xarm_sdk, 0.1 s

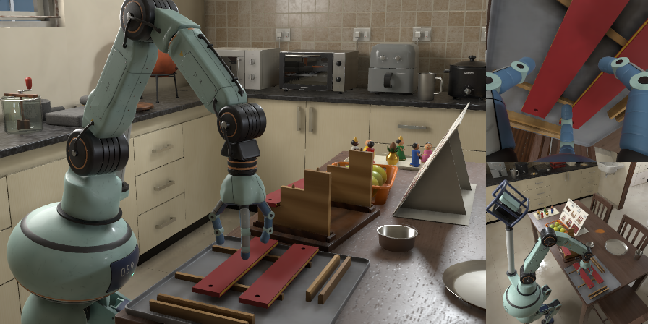R 409 -178 821, 1 0 -100, 99 -15 1, 90, tips 0 -53 147, 46 26 147, -46 26 147. Base. Camera 748 -1240 1261, -29 93 -24, 95 30 -1
arm.set_servo_cartesian([409.2, -178.1, 820.8, 179.6, 0.1, 81.6])
arm.set_gripper_position(536)
arm.move_thumb(0.0, -53.0, 146.8)
arm.move_index(45.7, 26.1, 146.8)
arm.move_middle(-45.8, 26.1, 146.7)
base.move(0.0, 0.0, 0.0)

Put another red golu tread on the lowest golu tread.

arm.set_servo_cartesian([409.8, -177.3, 817.8, 179.7, 0.1, 81.6])
arm.set_gripper_position(537)
arm.move_thumb(0.0, -52.5, 147.0)
arm.move_index(46.3, 26.2, 146.9)
arm.move_middle(-46.2, 26.0, 146.8)
